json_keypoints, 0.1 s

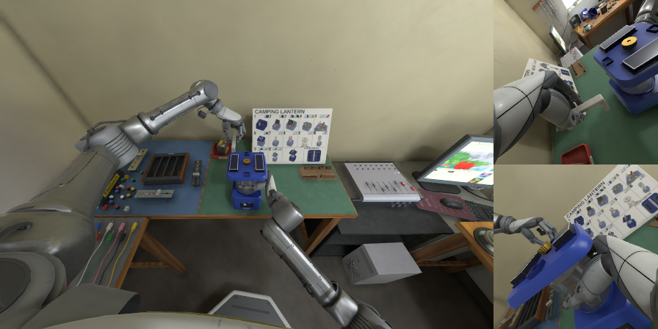R 564 72 164, 31 92 -23, 95 -32 0, 88, tips 10 -2 134, 25 102 136, 6 103 135, -11 103 131. L 722 150 227, 0 -1 -100, -16 99 -1, 11, tips 16 -36 134, 26 -62 135, 6 -63 135, -11 -47 60. Base. Head 8 46. Camera 135 12 683, 69 10 -72, 14 -99 0
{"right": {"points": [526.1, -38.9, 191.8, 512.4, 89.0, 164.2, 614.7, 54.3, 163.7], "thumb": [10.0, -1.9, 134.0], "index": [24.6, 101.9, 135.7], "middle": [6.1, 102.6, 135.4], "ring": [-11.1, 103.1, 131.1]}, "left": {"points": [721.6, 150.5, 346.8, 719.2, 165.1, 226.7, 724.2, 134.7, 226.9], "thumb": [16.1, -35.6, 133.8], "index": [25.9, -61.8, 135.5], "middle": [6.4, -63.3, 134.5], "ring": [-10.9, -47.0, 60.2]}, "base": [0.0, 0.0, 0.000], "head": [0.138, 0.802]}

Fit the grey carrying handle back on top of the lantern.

{"right": {"points": [526.3, -39.0, 191.7, 519.5, 86.6, 164.0, 607.8, 56.7, 163.6], "thumb": [11.0, 22.1, 135.0], "index": [23.9, 90.6, 137.5], "middle": [5.5, 95.9, 135.3], "ring": [-11.0, 98.6, 131.7]}, "left": {"points": [710.6, 158.3, 400.5, 708.0, 167.4, 280.5, 711.2, 147.7, 280.6], "thumb": [17.8, -55.0, 127.1], "index": [23.0, -50.1, 131.5], "middle": [6.2, -56.4, 131.1], "ring": [-10.9, -46.3, 60.3]}}
